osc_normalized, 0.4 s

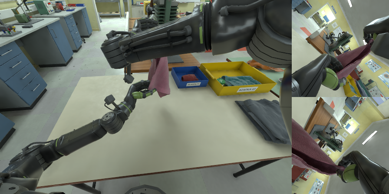R 572 48 395, 63 -78 0, 78 63 0, 0, tips 16 43 122, 21 57 125, 4 56 123, -12 53 122, -28 56 109. L 494 58 210, 46 -88 12, -88 -46 -6, 28, tips 15 -26 124, 21 -68 125, 4 -69 125, -12 -69 122, -28 -71 110. Base. Head 10 44. Camera 103 16 528, 71 12 -70, 17 -98 0

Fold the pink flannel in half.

[0.000, 0.000, 0.000, 0.000, 0.000, 0.000, 1.00, 0.000, 0.000, 0.000, 0.000, 0.000, 0.000, 0.000, 0.000, 0.000, 0.000, 0.000, 0.000, 0.000, 0.000, 0.000, 0.009, 0.010, 0.001, 0.000, 0.000, 0.000, 0.57, 0.000, 0.000, 0.000, 0.000, 0.008, 0.002, 0.001, 0.010, 0.000, 0.000, 0.014, 0.000, 0.000, 0.009, 0.000, 0.000, 0.000, 0.000, 0.000, 0.000]
